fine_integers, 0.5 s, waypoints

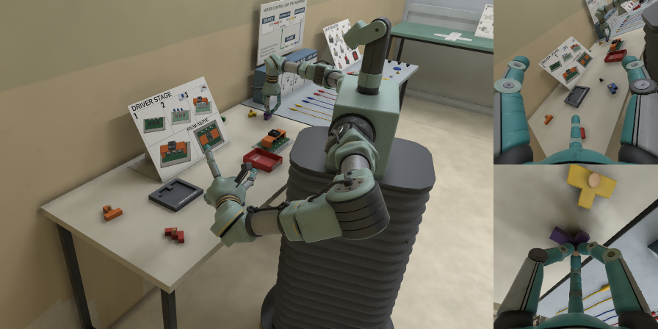R 454 -657 37, 0 0 -100, -12 -99 0, 7, tips 0 -11 146, 10 6 146, -10 6 146. L 349 324 268, 42 -91 -7, -91 -42 -1, 142, tips 0 82 147, 71 -41 147, -71 -41 147. Base. Camera 42 1198 849, 23 -83 -51, -96 -29 4
45386,-65745,3693,31357,-1881,-7,747,0,-1146,14592,1031,590,14569,-1031,588,14571,34946,32386,26756,15775,-10242,14820,14210,0,8202,14656,7110,-4106,14652,-7110,-4105,14652,0,0,0

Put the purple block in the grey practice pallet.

45801,-62718,8595,31355,-1882,-6,0,0,-626,14382,350,221,14256,-356,203,14257,34938,32394,26757,15767,-10246,14830,14210,0,8202,14656,7110,-4106,14652,-7110,-4105,14652,0,0,0
